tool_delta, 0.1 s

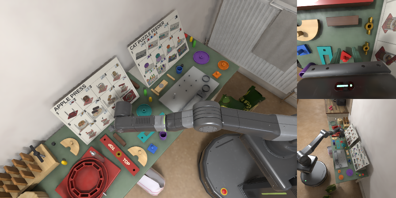R -141 1019 348, 0 100 0, -75 0 66, 36. Base. Camera 1068, -3 89 45, 100 3 0

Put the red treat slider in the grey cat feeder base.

R495499475500500500490
